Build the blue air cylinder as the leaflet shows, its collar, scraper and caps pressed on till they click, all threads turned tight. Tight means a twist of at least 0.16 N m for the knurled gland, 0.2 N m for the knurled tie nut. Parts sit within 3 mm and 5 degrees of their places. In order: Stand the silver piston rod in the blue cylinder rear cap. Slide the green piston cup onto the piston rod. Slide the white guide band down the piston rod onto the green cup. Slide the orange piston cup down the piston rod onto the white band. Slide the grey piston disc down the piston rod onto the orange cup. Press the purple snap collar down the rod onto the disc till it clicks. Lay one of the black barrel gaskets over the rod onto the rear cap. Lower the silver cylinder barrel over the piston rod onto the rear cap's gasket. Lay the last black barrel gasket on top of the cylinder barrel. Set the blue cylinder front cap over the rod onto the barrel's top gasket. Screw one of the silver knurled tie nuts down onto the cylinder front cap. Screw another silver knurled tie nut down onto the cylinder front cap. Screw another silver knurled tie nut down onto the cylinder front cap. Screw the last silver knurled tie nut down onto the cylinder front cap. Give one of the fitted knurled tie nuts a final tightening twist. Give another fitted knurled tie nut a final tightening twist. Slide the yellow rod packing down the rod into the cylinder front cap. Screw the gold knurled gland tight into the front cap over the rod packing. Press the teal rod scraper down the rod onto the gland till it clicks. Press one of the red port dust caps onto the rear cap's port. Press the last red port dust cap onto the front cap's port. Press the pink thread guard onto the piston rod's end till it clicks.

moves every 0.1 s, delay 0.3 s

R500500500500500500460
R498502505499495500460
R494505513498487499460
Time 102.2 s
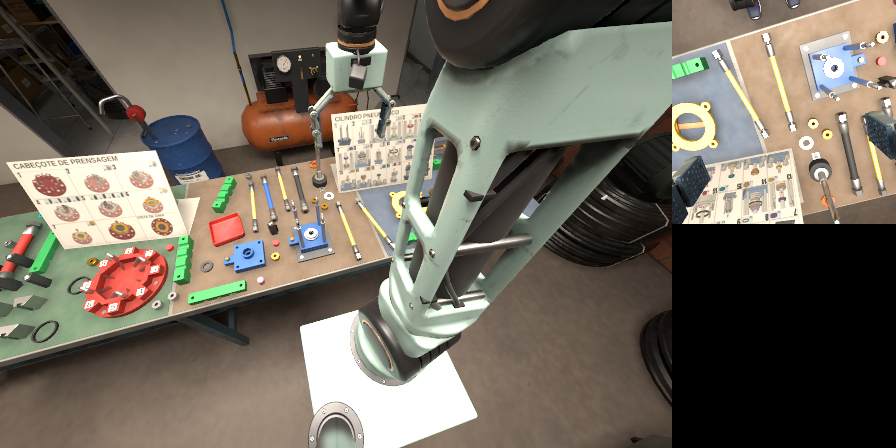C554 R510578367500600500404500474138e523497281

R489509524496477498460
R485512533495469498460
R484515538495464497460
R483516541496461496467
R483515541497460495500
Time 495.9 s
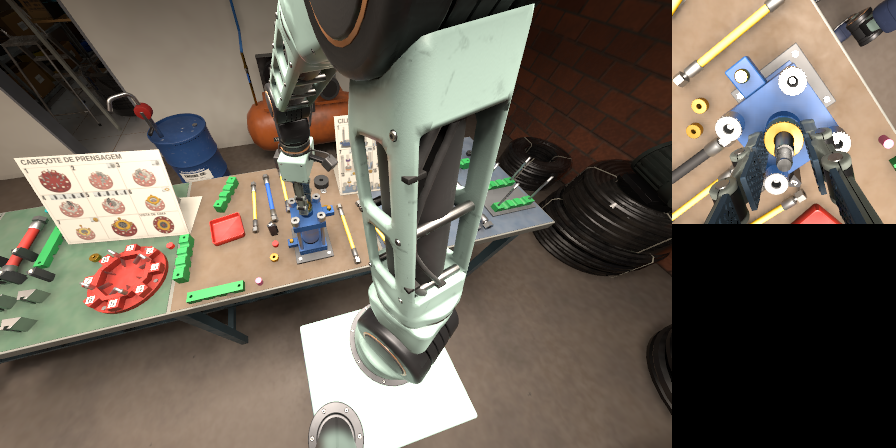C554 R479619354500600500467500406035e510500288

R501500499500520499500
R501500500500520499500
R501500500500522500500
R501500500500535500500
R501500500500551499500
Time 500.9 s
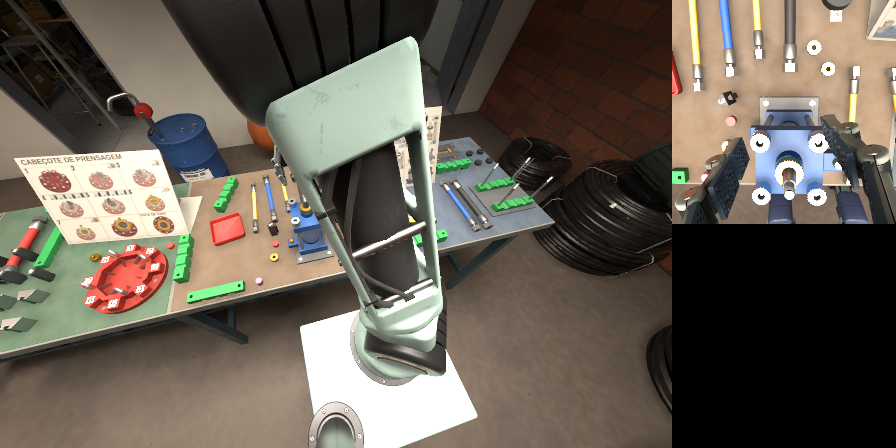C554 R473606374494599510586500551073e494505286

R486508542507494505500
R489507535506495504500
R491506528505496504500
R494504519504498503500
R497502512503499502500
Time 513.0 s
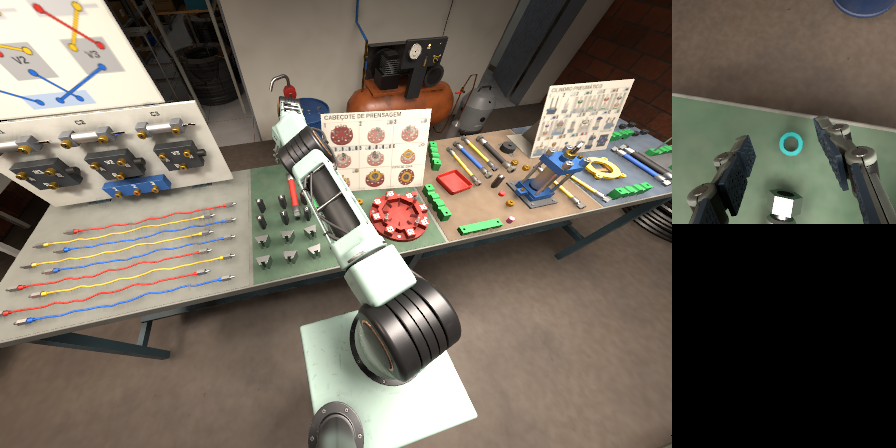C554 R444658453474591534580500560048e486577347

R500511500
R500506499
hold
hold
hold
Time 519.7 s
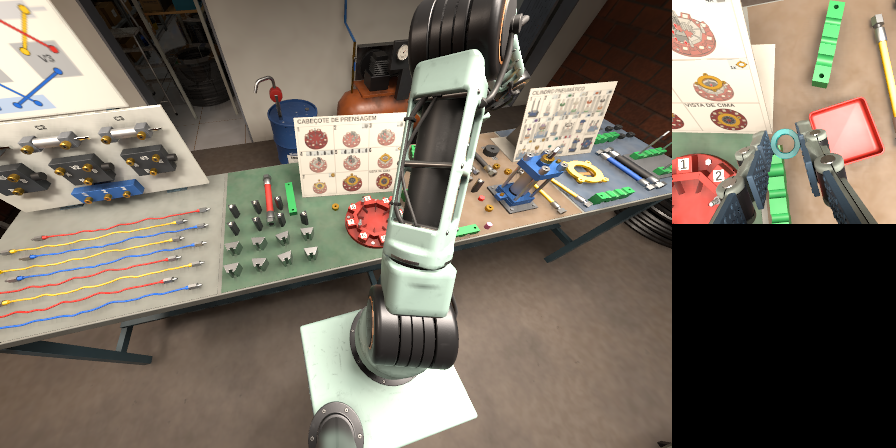C554 R583616414485591540593500536027e538521329

R500500500 B501464500
B501465500
B500468500
B500470500
B500473500
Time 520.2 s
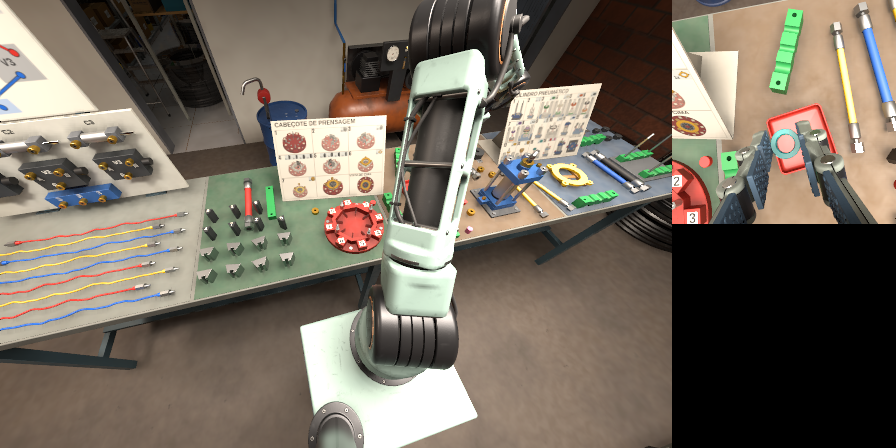C554 R583616414485591540593500536027e538521329

B500477500
B500480500
B500484500
B500488500
B500493500
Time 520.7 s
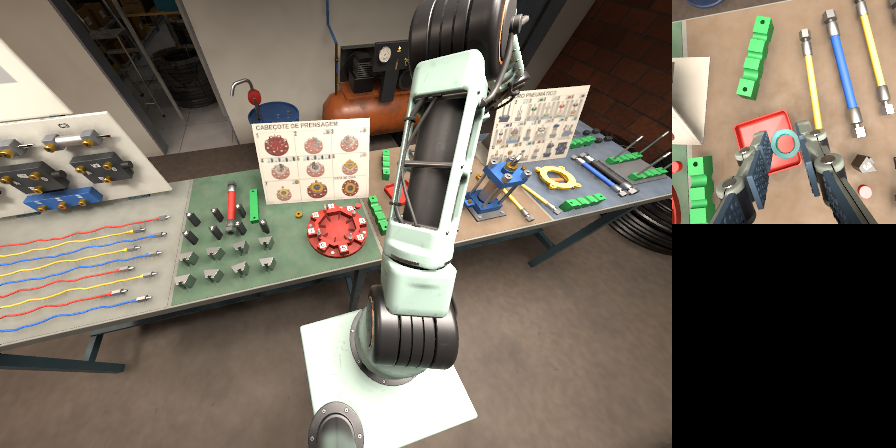C554 R583616414485591540593500536027e537521329

hold
hold
hold
R509497497
R520494494500501500500
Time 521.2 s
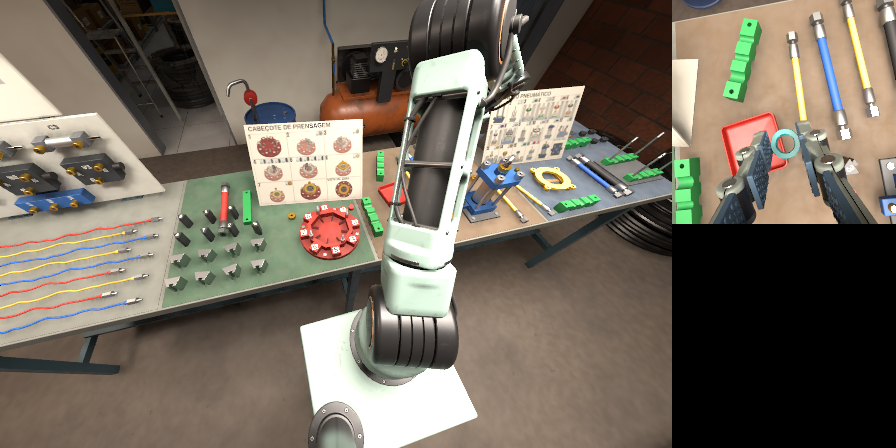C554 R583616414485591540593500536027e536521329

R531490491500502501500
R537488490500503500500
R543486488500503500500
R545485487500503500500
R547485486500503500500
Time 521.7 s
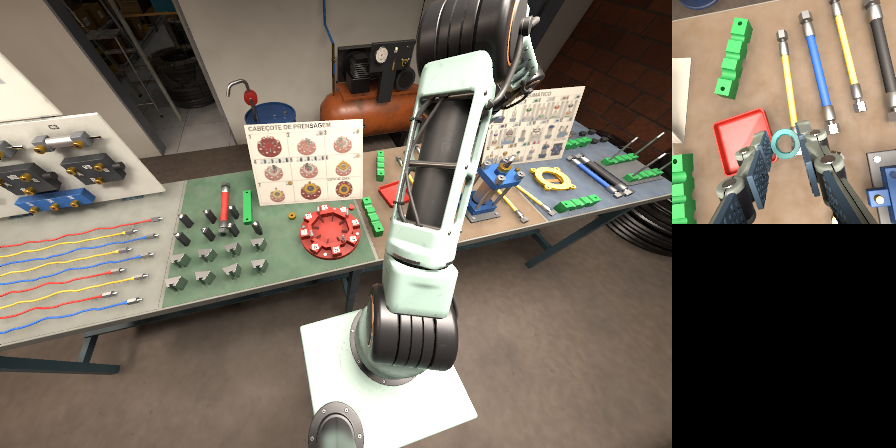C554 R593613411486591540594500534027e542522328

R547486486500503500500
R547487486501503500500
R546489487501503500500
R543491488500503500500
R539495489
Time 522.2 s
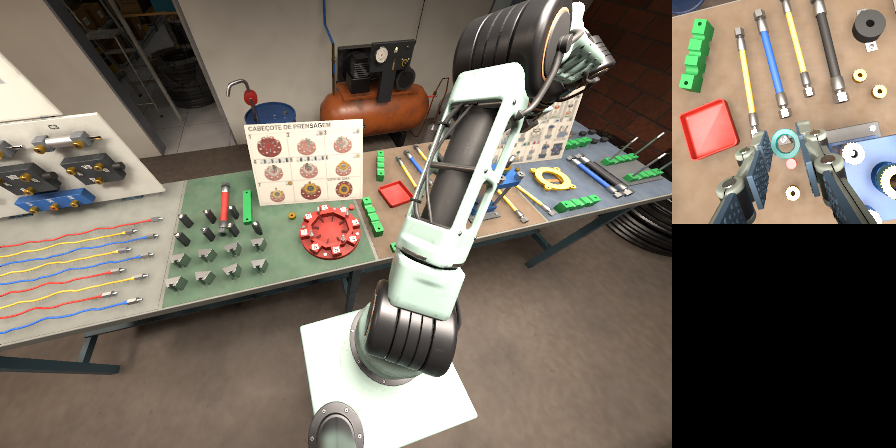C554 R618605404488591540596500529027e556526328

R532497491500502499500
R526499493
R517499496
R511500497
R505500499
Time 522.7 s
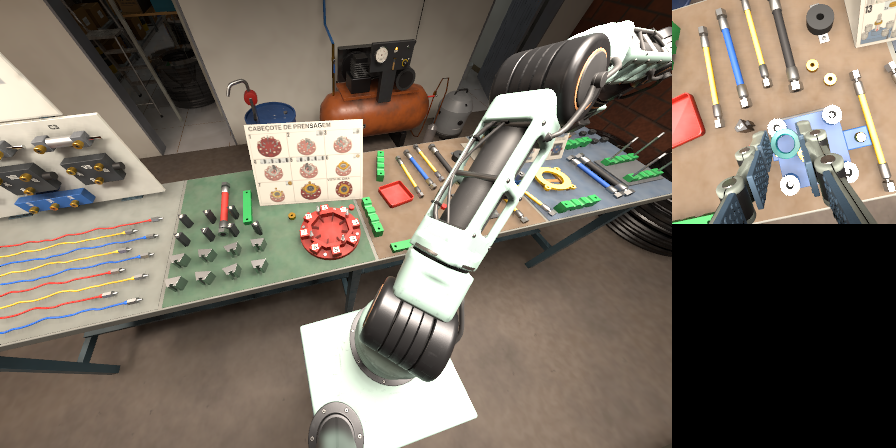C554 R638601398490591541597500525027e570534327

R501500500
hold
hold
R498508499
R497515499501500500500
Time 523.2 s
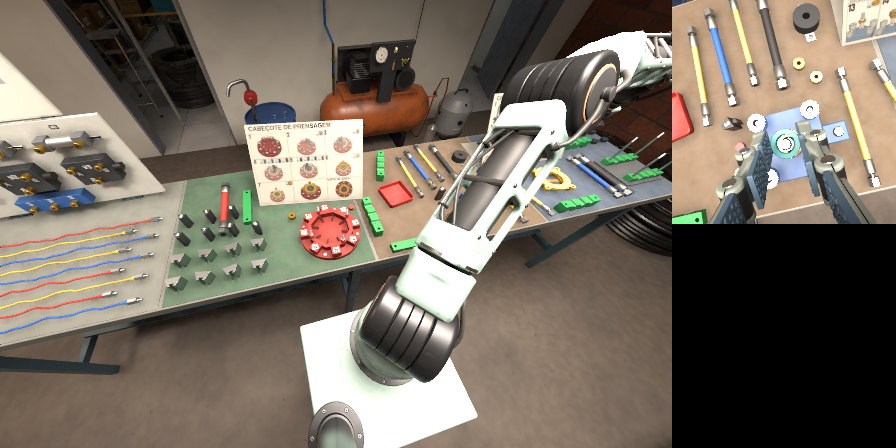C554 R643601397490591541597500524027e573536326

R498517500
R500513500
R500511500
R500509499
R500509500
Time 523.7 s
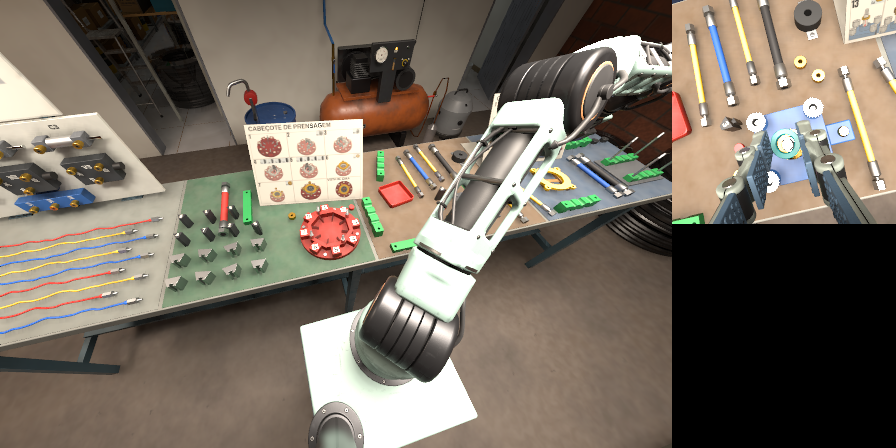C554 R642607397490590542597500525027e572536327

R500509500
R500512500
R500513500
R500512500e499505505
R500510500
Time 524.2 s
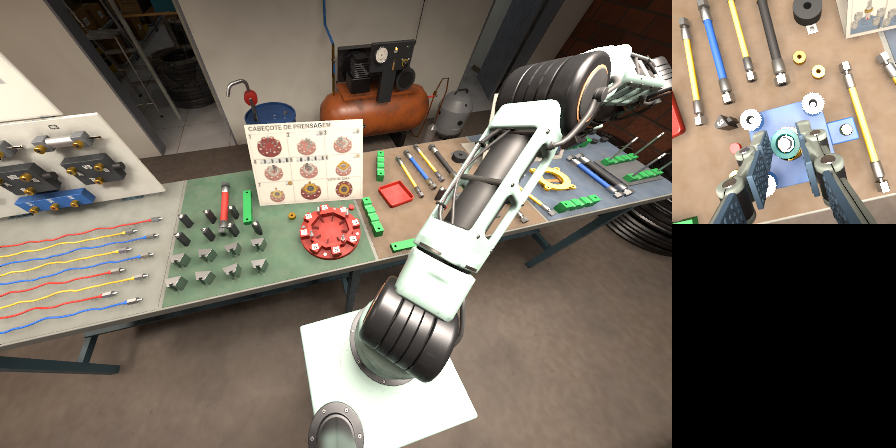C554 R642612397490590541597499524027e572537328

R500510500
R500513500
hold
hold
hold
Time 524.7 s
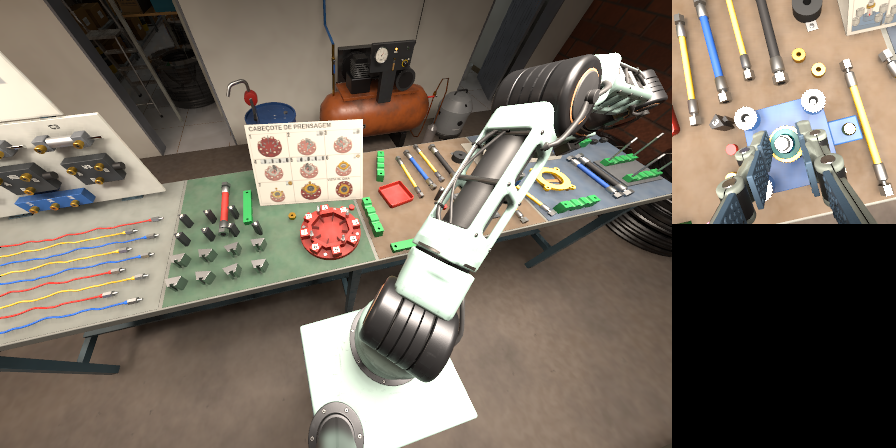C554 R643615397490590543597499525027e572538330

R500515500
R500518500
hold
hold
hold
R500512500
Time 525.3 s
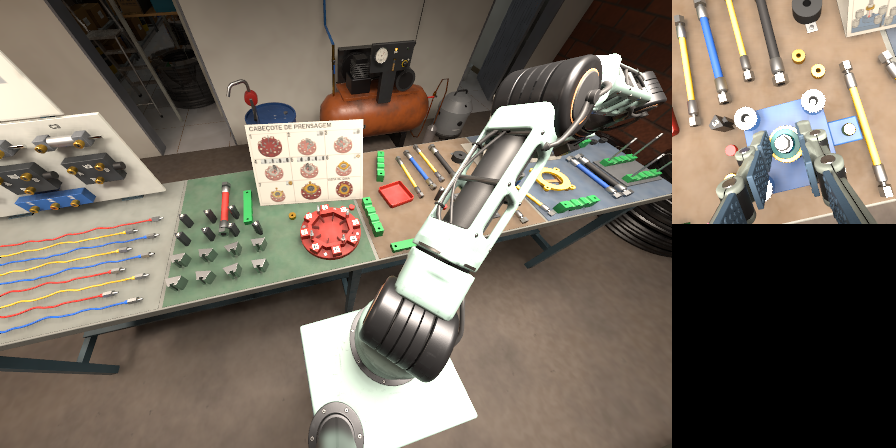C554 R643615398491590543597498525027e573538330

R500506501
R500501500
R500498500
R499497500
hold
hold
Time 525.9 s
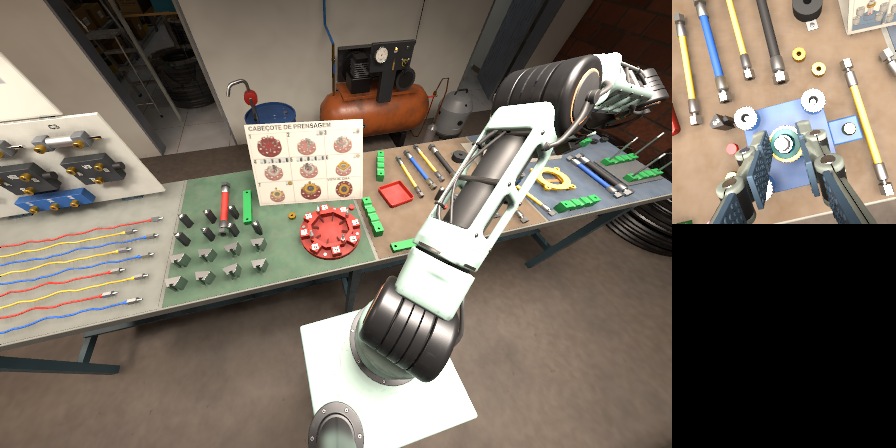C554 R642615397490590542597500524027e572538329

hold
R500500500500500500510
R500500500500500500506
hold
hold
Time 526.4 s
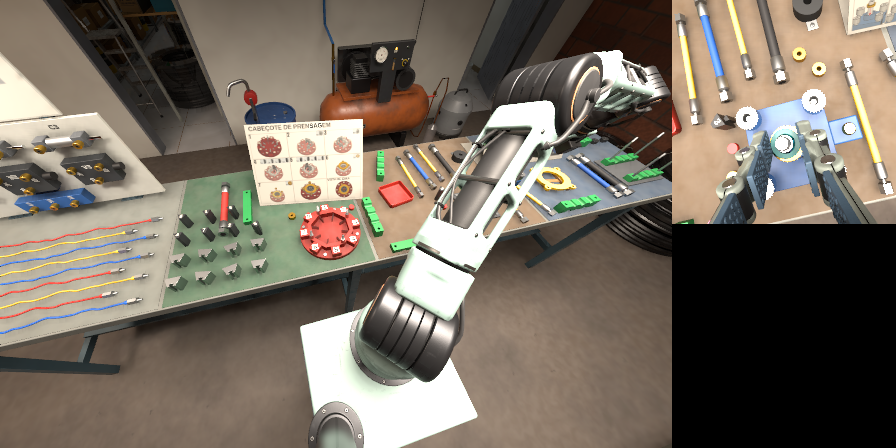C554 R642615397490590541597499524027e572538329

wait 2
R500497502
R500495504500500500485
R501496503
hold
R500500500
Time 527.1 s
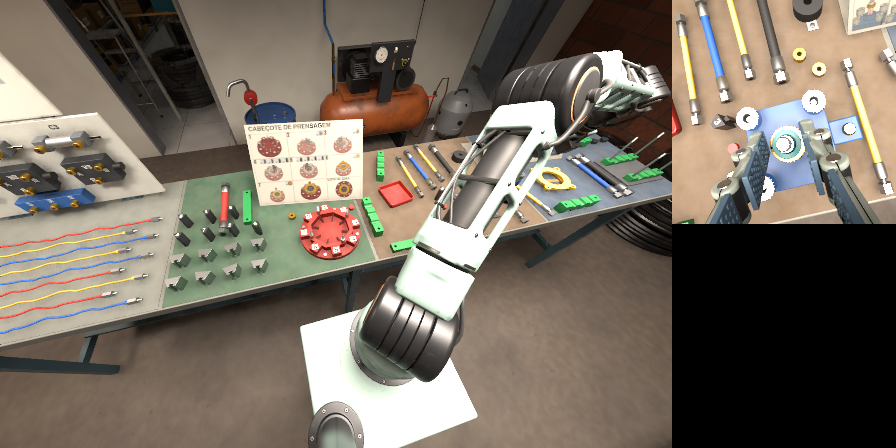C554 R642614397490590542597499524033e572538329

hold
hold
R500504500
R500507500
R500509500
R500510500
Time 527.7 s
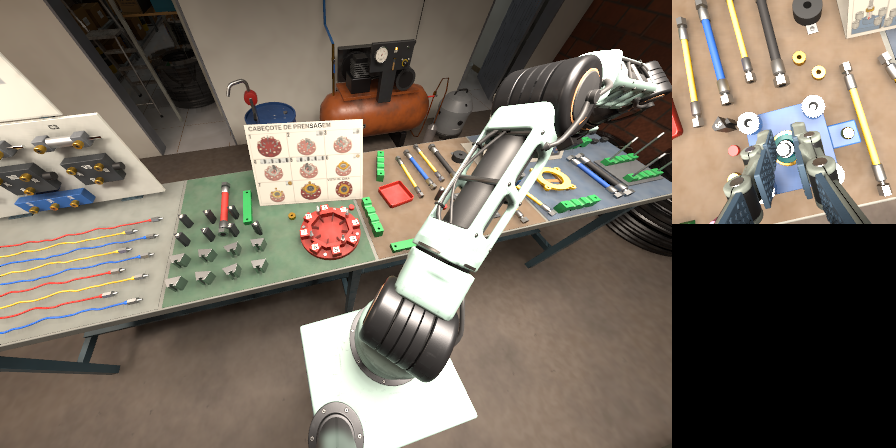C554 R642613398490590541597499524018e572538329

R500513500
R500515500
hold
hold
hold
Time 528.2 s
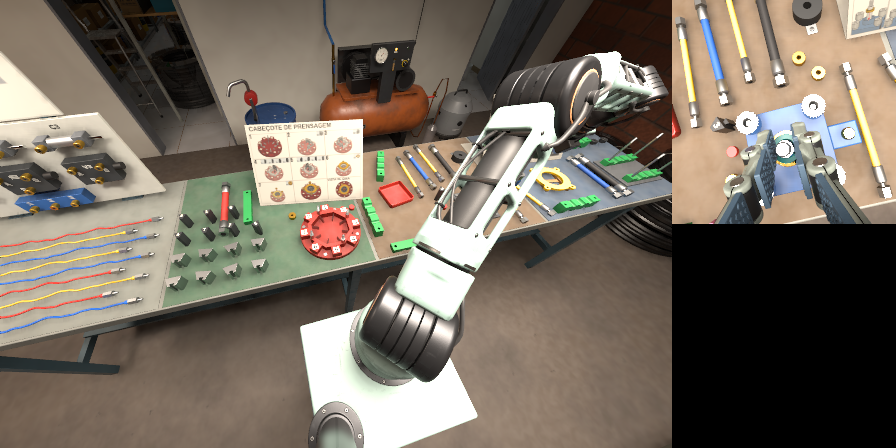C554 R642614398491590543597499525018e573538330

R500518500
R500519500
R500520500
hold
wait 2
R500512500
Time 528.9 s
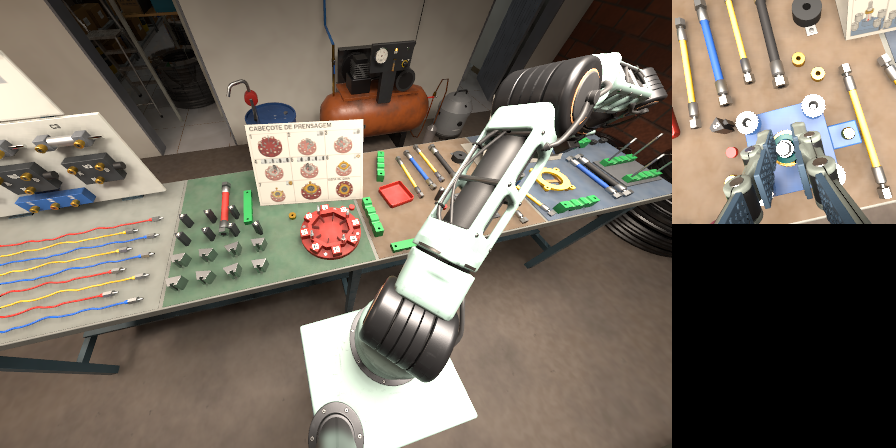C554 R643614399491590543597498525018e573538330

R500505500
R500501500
R500497500499500500518
hold
hold
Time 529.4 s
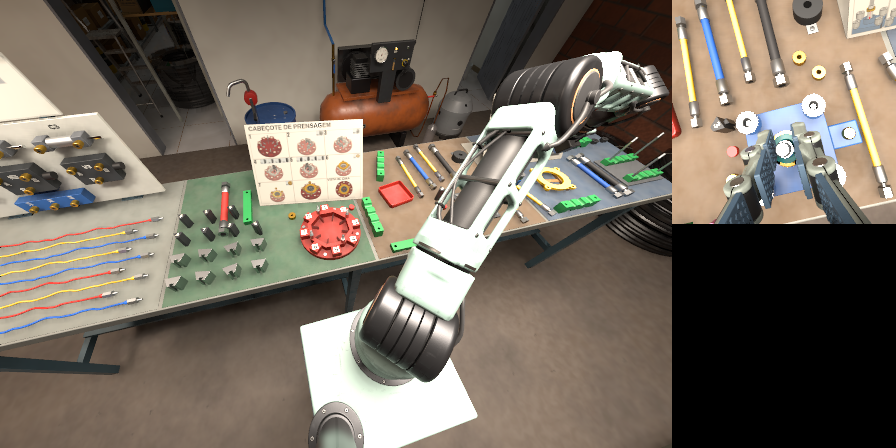C554 R642614398490590542597499525018e572538329

hold
hold
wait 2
R501502499
R501505497
R501506497
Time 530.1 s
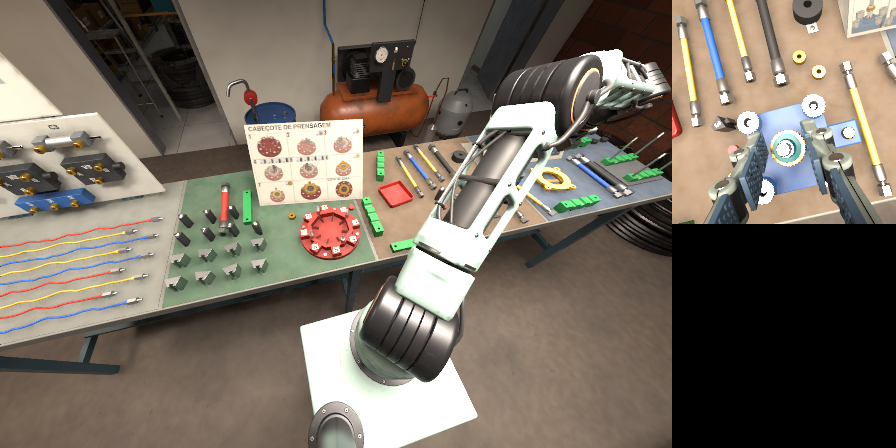C554 R642614398490591541597499525036e572538329

R501504498
hold
hold
hold
R500500500500500500480
